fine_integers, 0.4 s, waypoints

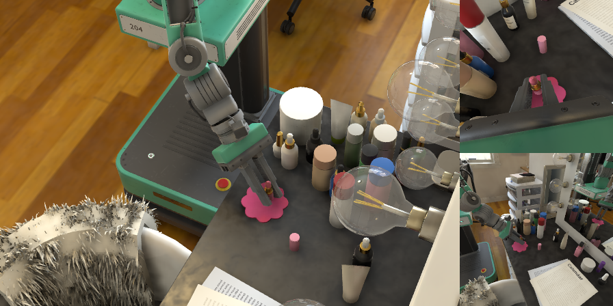R 453 436 41, 27 64 -72, 92 -39 0, 19. Camera 1145 784 1241, -50 -32 -80, -46 89 -6
45276,43596,4106,-21482,-14248,-8712,1854

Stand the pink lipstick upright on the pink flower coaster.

45275,43614,2980,-21479,-14246,-8730,1719
